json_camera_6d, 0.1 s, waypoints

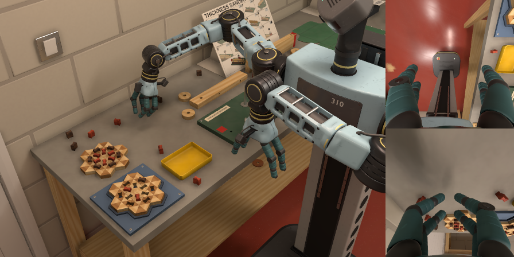R -188 -62 1581, -23 86 46, 65 49 -58, 16, tips 19 -16 131, 19 16 131, -19 16 131, -19 -16 131. L 174 78 1123, 3 79 61, -70 -42 58, 112, tips 19 66 131, 19 -66 131, -19 -66 131, -19 66 131. Base. Camera 1001, -3 -79 -61
{"right": {"position": [-0.188, -0.062, 1.581], "rotation": [0.723, -0.164, 0.671, 0.651, 0.487, -0.582], "gripper": 0.016, "thumb": [0.019, -0.016, 0.131], "index": [0.019, 0.016, 0.131], "middle": [-0.019, 0.016, 0.131], "ring": [-0.019, -0.016, 0.131]}, "left": {"position": [0.174, 0.078, 1.123], "rotation": [-0.713, 0.450, -0.538, -0.701, -0.419, 0.577], "gripper": 0.112, "thumb": [0.019, 0.066, 0.131], "index": [0.019, -0.066, 0.131], "middle": [-0.019, -0.066, 0.131], "ring": [-0.019, 0.066, 0.131]}, "base": [0.000, 0.000, 0.000]}

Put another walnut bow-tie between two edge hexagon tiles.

{"right": {"position": [-0.154, -0.130, 1.669], "rotation": [0.908, -0.117, 0.403, 0.386, 0.610, -0.692], "gripper": 0.015, "thumb": [0.019, -0.016, 0.131], "index": [0.019, 0.016, 0.131], "middle": [-0.019, 0.016, 0.131], "ring": [-0.019, -0.016, 0.131]}, "left": {"position": [0.173, 0.078, 1.123], "rotation": [-0.713, 0.449, -0.539, -0.701, -0.420, 0.577], "gripper": 0.112, "thumb": [0.019, 0.066, 0.131], "index": [0.019, -0.066, 0.131], "middle": [-0.019, -0.066, 0.131], "ring": [-0.019, 0.066, 0.131]}, "base": [0.001, 0.000, 0.000]}
